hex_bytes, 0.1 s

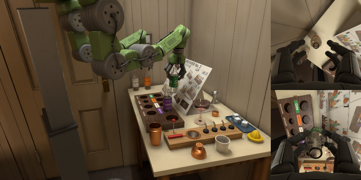R 209 325 1007, -10 98 16, 99 9 9, 31, tips 19 -24 145, 18 24 146, -18 26 146, -18 -26 146. L 63 344 1359, 11 98 13, 75 0 -66, 59, tips 18 38 147, 18 -38 147, -18 -38 147, -18 38 147. Base. Camera 529, -3 36 93, 100 7 0

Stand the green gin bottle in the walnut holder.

91D7858B98237DA75FDD88008008008008008008008008008008008008027FC802800800800867800800800800800800800800800800800800800800800
